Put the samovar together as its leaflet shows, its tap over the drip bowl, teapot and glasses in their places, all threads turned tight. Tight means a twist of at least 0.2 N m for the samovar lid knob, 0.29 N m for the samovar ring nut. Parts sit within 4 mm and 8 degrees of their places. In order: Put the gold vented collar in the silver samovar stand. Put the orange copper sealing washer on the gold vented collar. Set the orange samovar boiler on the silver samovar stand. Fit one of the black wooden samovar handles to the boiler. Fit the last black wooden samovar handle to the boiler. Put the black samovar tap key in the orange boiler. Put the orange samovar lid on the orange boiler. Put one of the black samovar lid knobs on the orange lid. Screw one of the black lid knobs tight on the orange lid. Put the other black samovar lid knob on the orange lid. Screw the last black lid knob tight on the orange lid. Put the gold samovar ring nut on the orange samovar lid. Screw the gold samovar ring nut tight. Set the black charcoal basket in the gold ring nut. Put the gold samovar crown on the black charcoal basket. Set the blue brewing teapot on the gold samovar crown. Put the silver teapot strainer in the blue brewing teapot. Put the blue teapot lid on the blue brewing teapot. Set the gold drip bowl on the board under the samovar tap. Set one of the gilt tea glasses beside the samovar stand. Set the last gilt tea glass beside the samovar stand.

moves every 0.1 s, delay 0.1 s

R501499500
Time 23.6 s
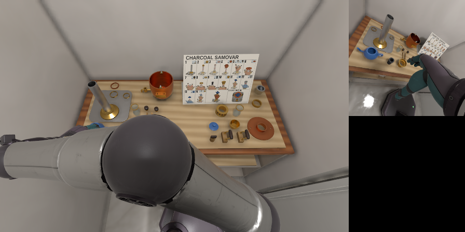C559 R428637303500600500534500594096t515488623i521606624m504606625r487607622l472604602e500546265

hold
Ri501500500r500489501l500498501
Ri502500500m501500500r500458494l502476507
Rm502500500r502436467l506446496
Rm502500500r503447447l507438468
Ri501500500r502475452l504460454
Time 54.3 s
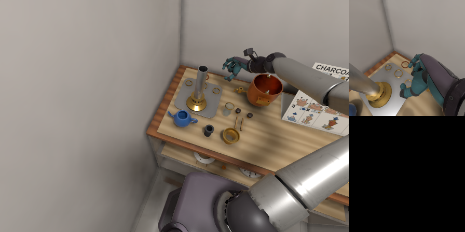C559 R565646403441581498498501600035t515512613i515581612m506543574r490540566l479539560e617576295

R478552555501501500500
R477553554
R477551549
R478548544
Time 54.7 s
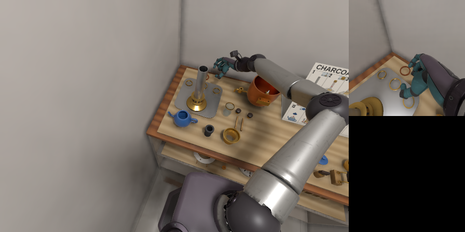C559 R559663422440580498497501600035t515512612i515582612m506544575r490540566l479539560e609594313

R482541534
R486534524
R491522514
R495511506
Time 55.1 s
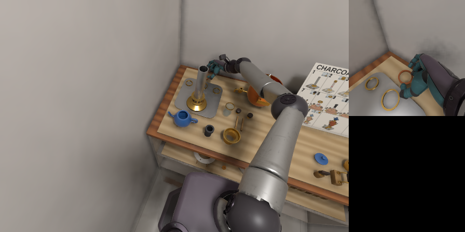C559 R553678435440580498497501600035t515512612i515582612m506544575r490540566l479539560e597610324

hold
hold
hold
hold
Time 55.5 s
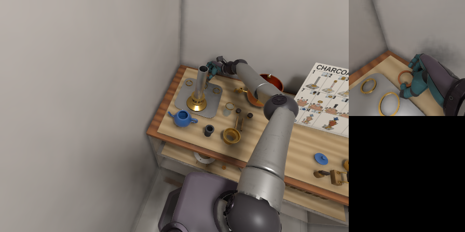C559 R552681436441581498498500600035t515512612i515582612m506544575r490540566l479539560e594613326

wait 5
R500502499
R501506499
R501510499500500499500
R501512499
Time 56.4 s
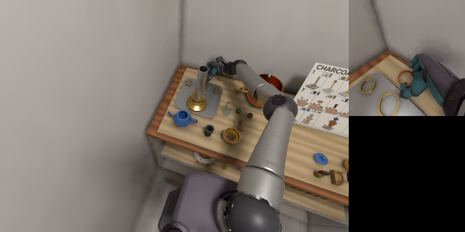C559 R552682437441581499498500600035t515512612i515582612m506544575r490540566l479539560e594614326

R500512499
R500511499
hold
R500502499
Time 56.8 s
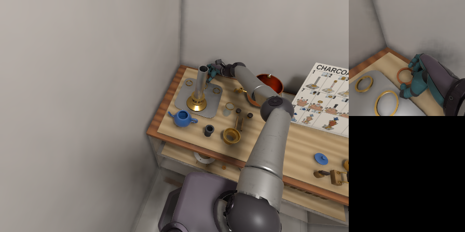C559 R552687437442581498498500600035t515512612i515582612m506544575r490540566l479539560e593616326

hold
hold
Rt499500500
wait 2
Rt501505495i501495495
hold
Ri501495496
Rt499499500i500499499
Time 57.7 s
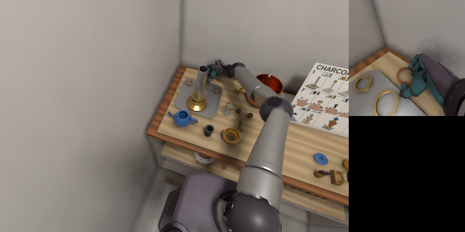C559 R552687437442581498498500600031t516515609i516579609m506544575r490540566l479539560e593617327

Rt499501501i501495499m500500498r500500498l500500499
Rt499503501i501494499m500500497r500500497l501500497
R500497499t500504500
R500495499t500505499i500496499m500500497r500500497l501501497
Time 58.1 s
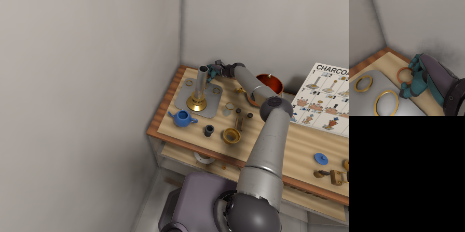C559 R552687437442581498498500600032t516514609i516578608m506544573r490540565l479539559e593617327

R500492499m501500497r500500497l501500497
R501490499m501500497
R501489499m500500497r500500497l500500498
R501489499
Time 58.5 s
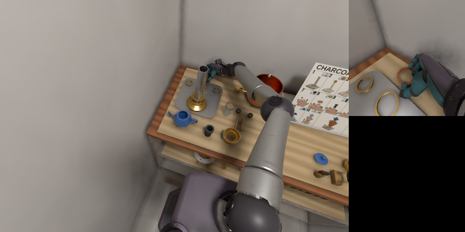C559 R552685437442581498498500600032t516514609i516578608m507544569r490540561l479539555e593616326

R500489499m500500497r500501498l500501498
R500490498
R500492498
Rm500501498r500501499l500501499
